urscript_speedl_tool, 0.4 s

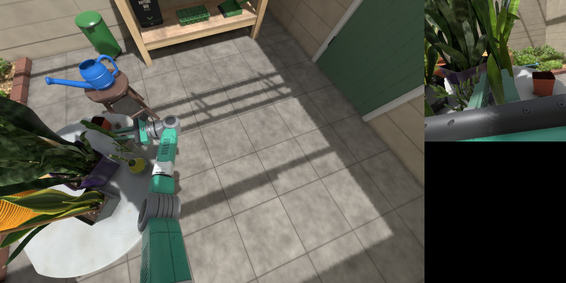R -393 537 235, -96 -10 -25, -24 -8 97, 22. Camera 1223, 0 93 36, 100 0 0

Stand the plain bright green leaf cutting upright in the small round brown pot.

speedl(in_tool([-0.005, 0.002, 0.000, 0.00, 0.00, 0.03]), a=5)
rq_move(209)
